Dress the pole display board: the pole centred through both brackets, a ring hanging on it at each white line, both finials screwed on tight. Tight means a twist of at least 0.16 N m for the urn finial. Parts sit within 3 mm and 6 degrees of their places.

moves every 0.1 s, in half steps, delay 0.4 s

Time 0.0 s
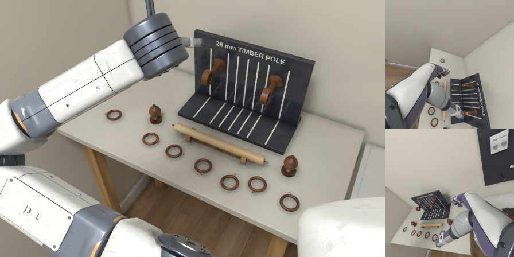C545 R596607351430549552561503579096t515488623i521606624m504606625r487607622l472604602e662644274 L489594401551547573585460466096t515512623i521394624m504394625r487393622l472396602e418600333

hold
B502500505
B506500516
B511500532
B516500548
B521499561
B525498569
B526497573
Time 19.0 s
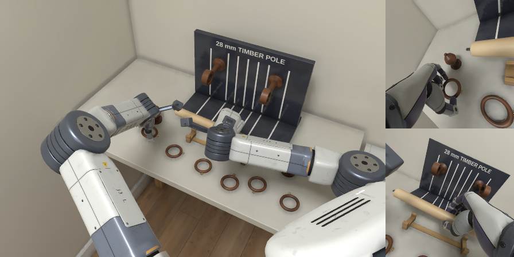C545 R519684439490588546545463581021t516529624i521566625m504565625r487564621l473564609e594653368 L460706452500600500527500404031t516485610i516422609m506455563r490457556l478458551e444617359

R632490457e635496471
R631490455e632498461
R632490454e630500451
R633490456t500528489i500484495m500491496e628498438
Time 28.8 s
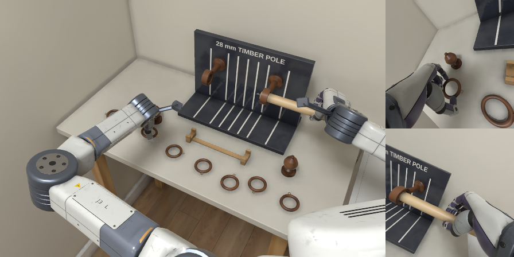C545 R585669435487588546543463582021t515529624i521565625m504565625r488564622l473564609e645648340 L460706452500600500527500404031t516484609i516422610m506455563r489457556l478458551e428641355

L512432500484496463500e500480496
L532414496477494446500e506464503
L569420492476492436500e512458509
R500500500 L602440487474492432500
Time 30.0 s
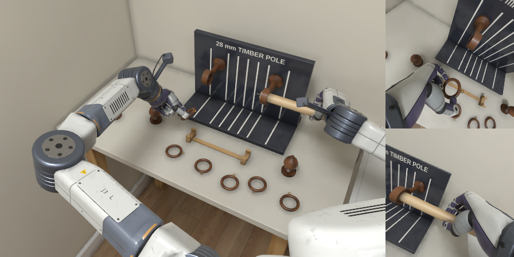C545 R585669435487588546543463582021t515529624i521565625m504565625r488564622l473564609e645648340 L496681446575561474513448416031t516484609i516422610m506455563r489457556l478458551e432631360

L584486490483496461500
hold
hold
L499502498
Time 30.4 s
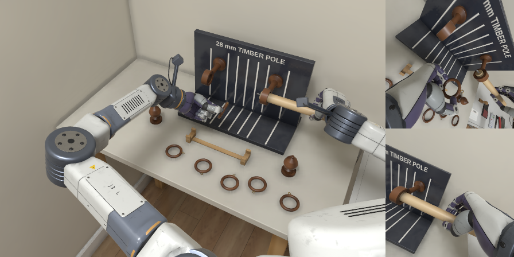C545 R585669435487588546543463582021t515529624i521565625m504565625r488564622l473564609e645648340 L526673442595514471488432428031t516484609i516422610m506455563r489457556l478458551e437634366

hold
hold
hold
hold
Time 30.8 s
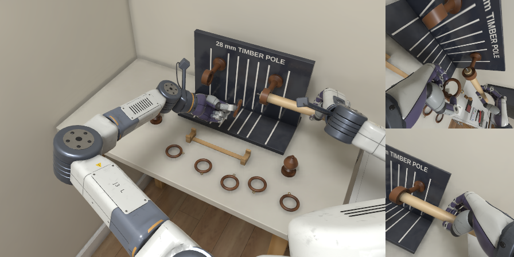C545 R585669435487588546542463582021t515529624i521565625m504565625r488564622l473564609e645648340 L530672441596506472483431430031t516484609i516422610m506455563r489457556l478458551e438635367

hold
L497498499500498500500
L491496500
L480492502500496500500
L471490505500496500500e491490489
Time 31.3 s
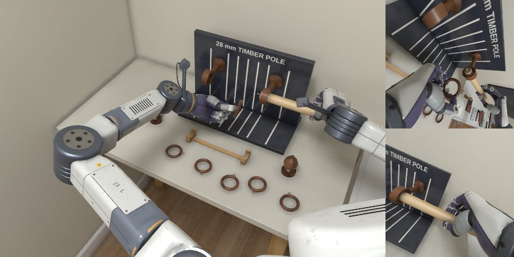C545 R585669435487588546542463582021t515529624i521565625m504565625r488564622l473564609e645648340 L530672441596506472483431430031t516484609i516422610m506455563r489457556l478458551e438635367

L461488503500494500500e486490483
L452484504499492498500e480494477
L446484502499492498500e477496471
L442484502502490499500e476496470
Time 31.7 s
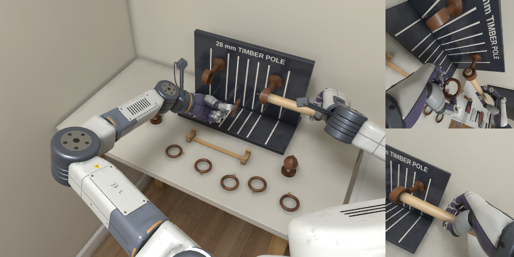C545 R585669435487588546542463582021t515529624i521565625m504565625r488564622l473564609e645648340 L527671442596506474485430430031t516484609i516422610m506455563r489457556l478458551e437635365

L438486500502490499500e473500464
L437486498499490498500e472504463
L436490496499490498500e473510464
L440494495499490498500e473516464
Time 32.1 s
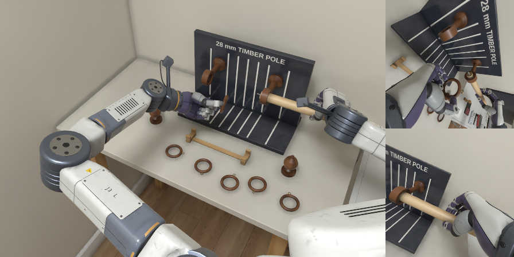C545 R585669435487588546542463582021t515529624i521565625m504565625r488564622l473564609e645648340 L517668443598505479489431429031t516484609i516422610m506455563r489457556l478458551e432634360

L445498492500490500500e474518462
L449502490499490498500e476524465
L455504489499490498500t501489498i501512496e480528468
L464510488499492498500e484530472
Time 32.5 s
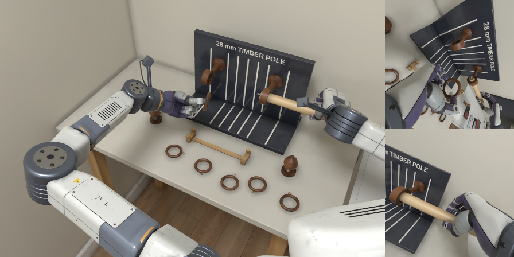C545 R585669435487588546543463582021t515529624i521565625m504565625r488564622l473564609e645648340 L505665442599504487493431428031t516484609i516422610m506455563r489457556l478458551e427636353

R500500500499500498500 L475512489e486532476
L483514491502496499500e490538483
L491516491e490540483
L500518491499498498500
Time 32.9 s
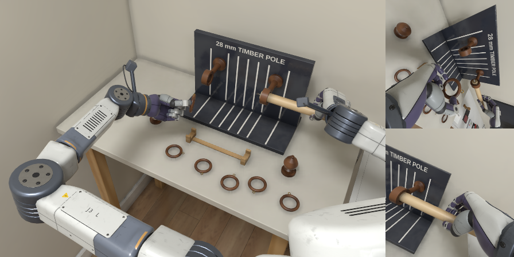C545 R585669435487588546543463582021t515529624i521565625m504565625r488564622l473564609e645648340 L496666441600503493497430428031t516485610i516422609m506455563r489457556l478458551e423639348

L516520491499502498500
Rt501531487r500495498 L530520492499504498500
L540518494499506498500e510556510
L545514495499508498500
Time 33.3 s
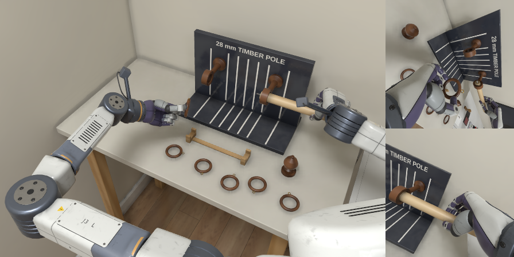C545 R585669435488588546542463583021t515529624i521565625m504565625r488564622l473564609e645648340 L493669439600503495498431428031t517485610i516422609m506455563r489457556l478458551e421647344

L554512495499510498500
L570512493499514498500t499489498
L581510494499514498500
L575504495499512498500
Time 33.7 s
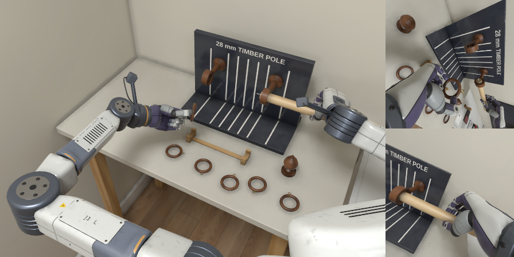C545 R585669435488588546542463583021t515529624i521565625m504565625r488564621l473564609e645648340 L498672438600502493496430428031t517485610i516422609m506455563r489457556l478458551e421645345

L557494496501510497500
L556494494499512498500
L552494494500510500500
L550492495500510500500
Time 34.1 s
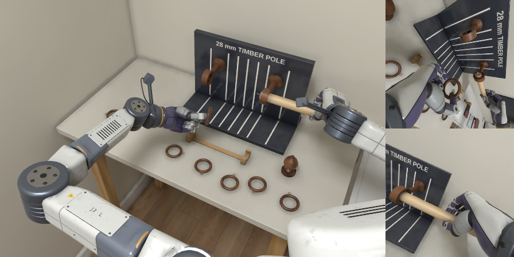C545 R585669435488588546542463583021t515528624i521565625m504565625r488564621l473564609e645648340 L512674436599501484489430429031t516485610i516422609m506455563r489457556l478458551e425643352

L545492495500508500500
L538492495500508500500
L529494495
L523494496500504500500
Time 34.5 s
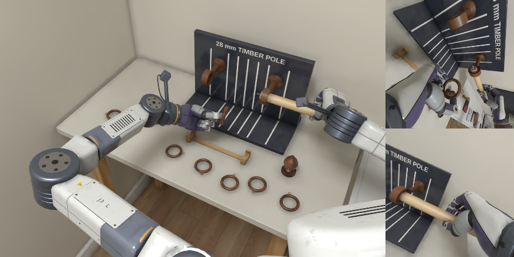C545 R585669435488588546542463583021t515528624i521565625m504565625r488564621l473564609e645648340 L521673435598500478484430430031t516485610i516422609m506455563r489457556l478458551e429641357

L512496498
hold
hold
L500500500
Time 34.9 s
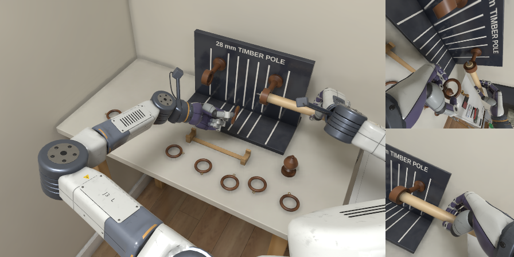C545 R585669435488588546542463583021t515528624i521565625m504565625r488564621l473564609e645648340 L529671434596500473481430431031t516485610i516422609m506455563r489457556l478458551e432639361

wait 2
L494500490
L486500478e484498479
L470500459e470500459
R499498498500502500500 L458498441e457514439
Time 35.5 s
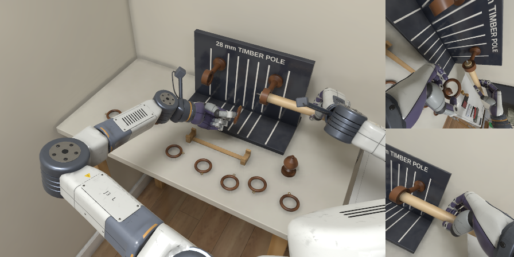C545 R585669435488588546542463583021t515528624i521565625m504565625r488564621l473564609e645648340 L530671434596500473480430431031t516485610i516422609m506455563r489457556l478458551e433639362

L449500425
L445500421
L446502420e459584406
L454500429e470590414
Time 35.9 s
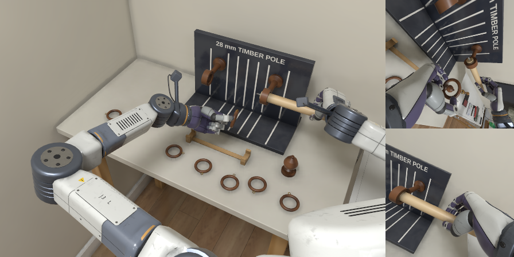C545 R585669435488588546542463583021t515528624i521565625m504565625r488564621l473564609e645648340 L525671426596500473481430431031t516485610i516422609m506455563r489457556l478458551e427640354

L466500448e484566438
L477500467e491536459
L489502483e497514481
Le501510493
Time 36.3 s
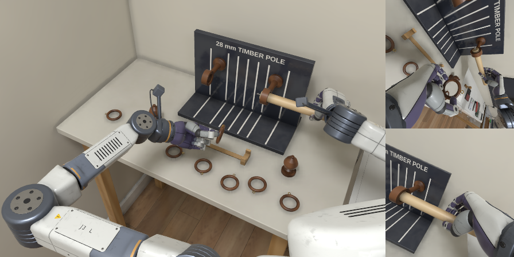C545 R585669435488588546543463582021t515528624i521565625m504565625r488564621l473564609e645648340 L514671411596500473481430431031t516485610i516422609m506455563r489457556l478458551e418655336

hold
hold
L500500500
hold
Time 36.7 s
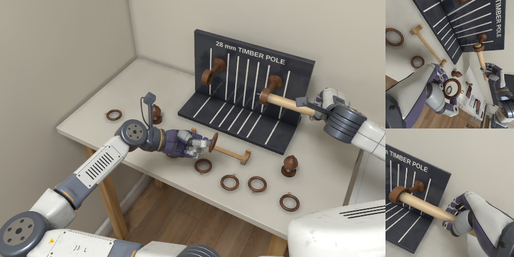C545 R585669435488588546543463582021t515528624i521565625m504565625r488564621l473564609e645648340 L511671407596500473481430431031t516485610i516422609m506455563r489457556l478458551e417659331

Le503518501
Le507536501
Le509546500
Le512548500
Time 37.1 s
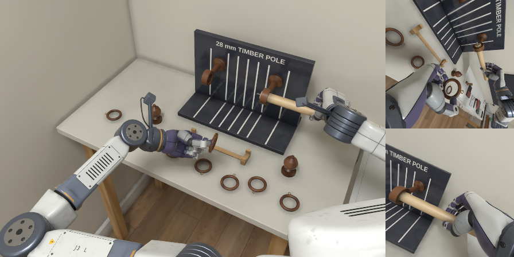C545 R585669435488588546543463582021t515528624i521565625m504565625r488564621l473564609e645648340 L511671407596500473480430431031t516485610i516422609m506455563r489457556l478458551e417660331

Le514552501
Le520558503
Le525562504
Le529566507
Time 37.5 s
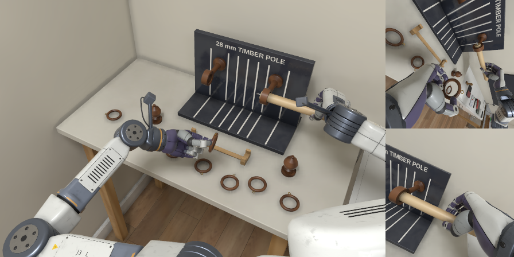C545 R585669435488588546543463582021t515528624i521565625m504565625r488564621l473564609e645648340 L511671407596500473480430431031t516485610i516422609m506455563r489457556l478458551e418666331

Lt499488497i502510497e534568508
Le535564510
hold
hold
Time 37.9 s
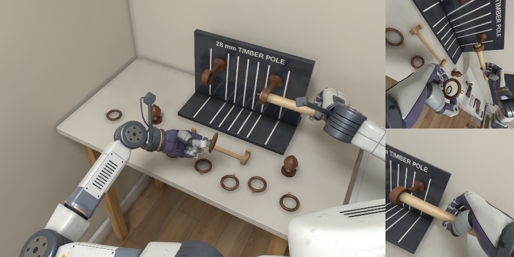C545 R585669435488588546543463582021t515528624i521565625m504565625r488564621l473564609e645648340 L511671407596500473480430431031t516485610i516422609m506455563r489457556l478458551e424680332

hold
L510500513
L520498532499500498500
L539498563e517482564
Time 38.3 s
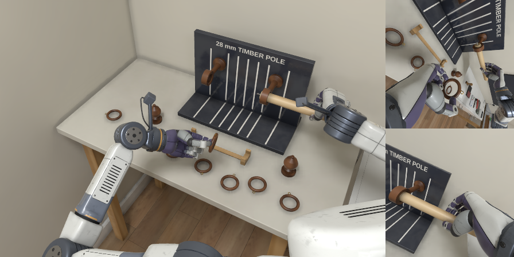C545 R585669435488588546543463582021t515528624i521565625m504565625r488564621l473564609e645648340 L511671407596500473480430431031t514485610i516422609m506455563r489457556l478458551e428688333

L556498585499500498500
L565498601
L567498605502500499500
L568498606t502489497
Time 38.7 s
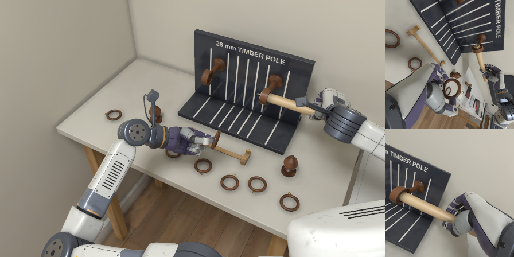C545 R585669435488588546543463582021t515528624i521565625m504565625r488564621l473564609e645648340 L515671413596499472480430432031t514485610i517422609m506455563r489457556l478458551e429686339

L571500607499500498500
L566500603
L561500597
L546500579
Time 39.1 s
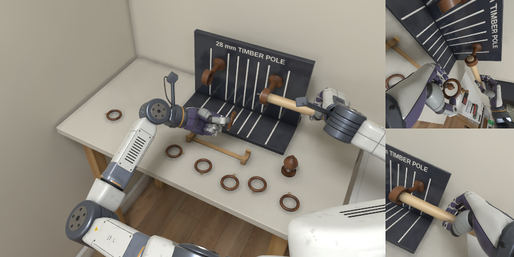C545 R585669435488588546543463582021t515528624i521565625m504565625r488564621l473564609e645648340 L528670433596498471478430432031t515485610i517422609m506455563r489457556l478458551e443685359

L537500562
L531500540
L530500522
R498500501 L528500505499500498500
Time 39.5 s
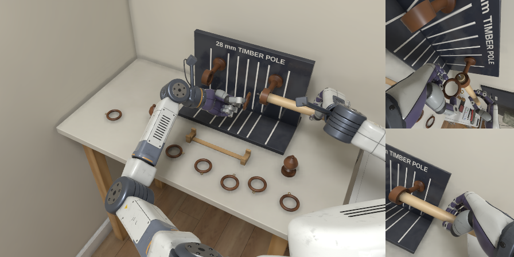C545 R585669435488588546543463582021t515528624i521565625m504565625r488564621l473564609e645648340 L540670452596497471477430432031t516485610i517422609m506455563r489457556l478458551e461684375

R495500503t500532487i500483494m500490496r500496499l500499500 L527502494498504497500
R491500505 L522504490496508493500
R490498506 L517506490495508491500
L510508494496506493500
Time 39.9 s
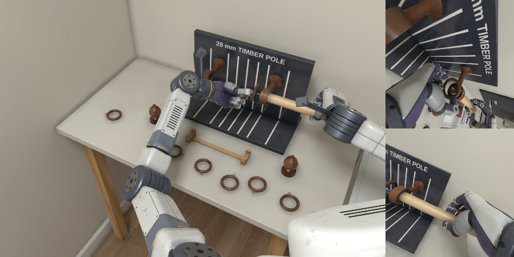C545 R585669435488588546543463582021t515528624i521565625m504565625r488564621l473564609e645648340 L546670457596497471477430432031t516485610i517422609m506455563r489457556l478458551e469682379

R496498500i499484494 L505508497
L503506498500502500500t500490498i501509498
Rt500531488i499484495 Li500508498
Lt499491498
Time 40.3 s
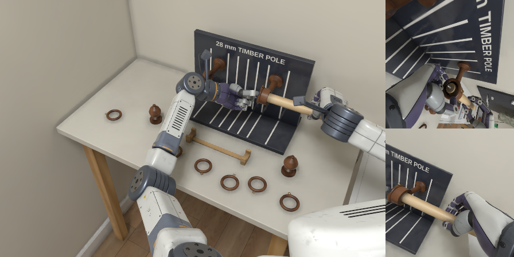C545 R583669436488588546543463582021t515528624i522565625m504565625r487564621l473564609e643648341 L549671455594492467471429435031t516485609i517422609m506455563r489457556l478458551e471683379

hold
Lt499492499i501508498
Lt499495499i501505499
L502500499t500499500i500501500
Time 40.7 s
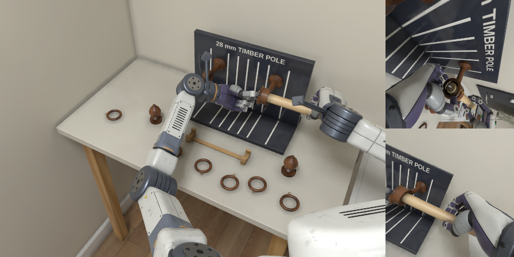C545 R583669436488588546543463582021t515528624i521565625m504565625r487564621l473564609e643648341 L549672455594491466470429436031t517485609i516422609m506455563r489457556l478458551e472684380

Rt500530489i500485495 L500500500t500502502i500498503
Lt499503505i499497506
L495498503t499507510i500493510m500500502r500501501l500501501
L490496506i500494508m500501506r500500503l500500503
Rt499529489i499486496m500491497 L478496505t499503504i500496504m500502507r500501504l501501504
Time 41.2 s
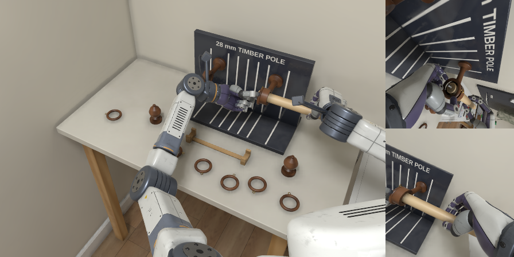C545 R583669436488588546543463582021t515528624i521565625m504565624r487564621l473564609e643648341 L549672455594491466470429436031t517485609i516422609m506455563r489457556l478458551e472684380

L464496497t499501501m500501507r501503505l501502506
L447500475503500501500t499501500m500500505r500502506l501502504
Rt499527490i499487496m500492497 L437504436506504503500r500501504l500500502
Ri499488496 L437508416515510510500m500499502r500500502l500500502
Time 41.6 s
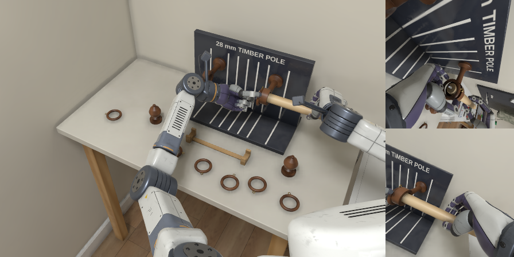C545 R583669436488588546543463582022t515528624i522565625m504565624r487564621l473564609e643648341 L549672456594492466470429436041t516491618i515415619m506456565r490457557l477458552e472683380

Rt499526491 L446512427527520519500r500500502
L458514453539526524500m500500501
L465518469546532529500l501501501
L467520477550534532500
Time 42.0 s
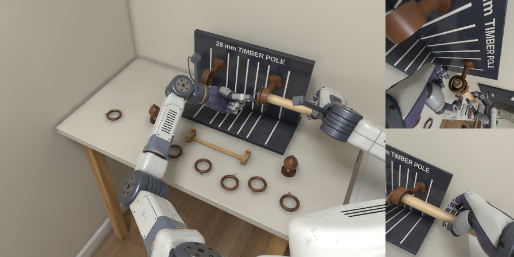C545 R583669436488588546543463582022t514528624i522565625m503565625r487564621l473564609e643648341 L539672451594493465470430434042t515493619i515414620m506457573r490459564l478460558e464685375

L465518478552536535500
Rt500527490 L466518476554538536500
L467520473555538538500
Rt500528490i499487496m501492497 L467520473556538535500
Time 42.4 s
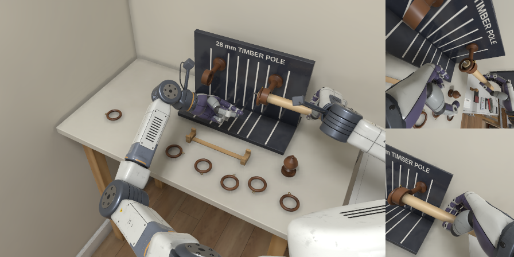C545 R583669436488588546543463582022t514528624i522565625m503565625r487564621l472564609e643648341 L529676438584521451469445423043t515493619i515414620m506456574r490460566l478461560e453683370

Rt501529489i499486495 L466520471554536536500
L467522470554536536500
L467524470554536536500
L466528468556538535500e452478463
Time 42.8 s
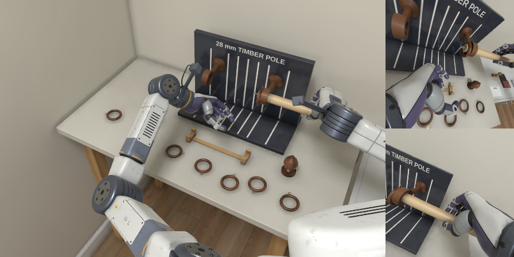C545 R583669436488588546543463582022t514528624i522565625m503565625r487564621l472564609e643648341 L521682433561559447459467415043t515493619i515414620m506456574r490460566l479461560e449679369

L466534468554538536500e444474453
Rt501530488m501491496 L468546467553536534500
L472568470547532531500
L477584476539526524500
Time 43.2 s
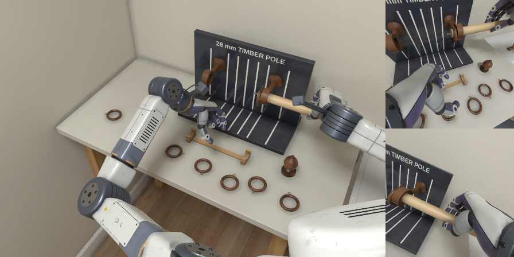C545 R583669436488588546543463582022t514528624i522565625m504565625r487564621l472564609e643648341 L514687429535585461445485418043t515493619i515414620m506456574r490460566l479461560e443677365

Rt501531488i499485495 L488582486521514513500
L495564496507506505500
L500542500
Rm500491497 L500524500
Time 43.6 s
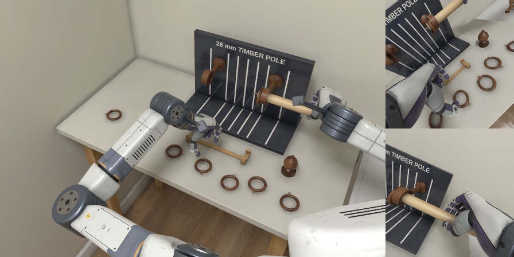C545 R583669436488588546543463582021t514528624i522565625m504565624r487564621l472564609e643648341 L506699423505600493426499432043t515493619i515414620m506456574r490460566l479461560e430671352

hold
Rt501530489
hold
hold
